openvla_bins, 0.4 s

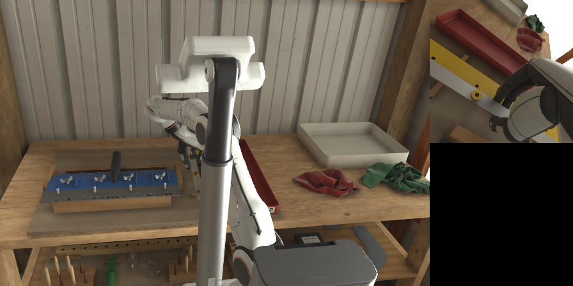R -86 88 1500, -5 88 48, 98 -4 17, 22, tips 22 48 176, 33 91 178, 9 91 178, -15 61 80, -31 60 72. Base. Camera 861, 6 -88 -47

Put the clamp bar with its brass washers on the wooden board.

126 143 139 125 127 123 15 128 128 128 128 128 128 128 128 128 128 128 128 128 128 128 128 128 128
